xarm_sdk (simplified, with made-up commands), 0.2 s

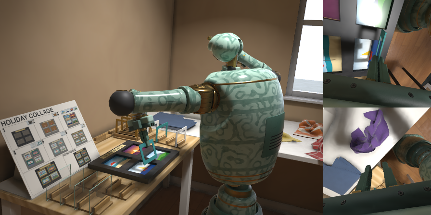R 321 -370 306, -1 1 -100, -96 29 1, 26. L 311 299 112, -36 -6 -93, -88 -29 36, 2. Base. Camera -608 1219 605, 65 -72 -24, -73 -68 6
right.set_servo_cartesian([321.3, -370.1, 305.8, 179.4, 0.2, -106.9])
right.set_gripper_position(199)
left.set_servo_cartesian([311.1, 298.6, 111.7, 158.6, 3.0, -72.8])
left.set_gripper_position(14)
base.move(0.0, 0.0, 0.0)

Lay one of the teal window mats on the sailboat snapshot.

right.set_servo_cartesian([321.4, -370.2, 305.6, 179.4, 0.2, -106.9])
left.set_servo_cartesian([292.9, 331.5, 108.0, 155.7, 4.4, -72.5])
left.set_gripper_position(0)
base.move(0.0, 0.1, 0.0)
